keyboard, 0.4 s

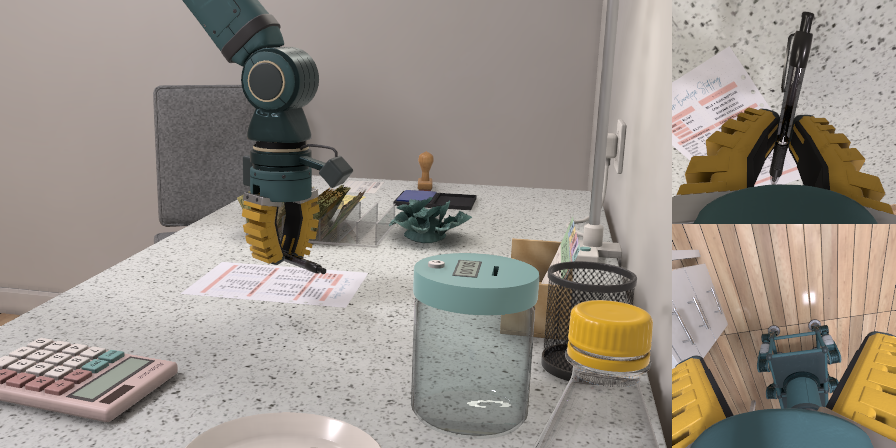R -907 73 683, 0 100 0, -97 0 25, 87. L -61 254 929, 0 100 0, -77 0 -64, 10. Camera 325, 0 23 97, 100 -1 0

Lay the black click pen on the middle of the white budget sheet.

L> a2 r2 w21 q1 x2
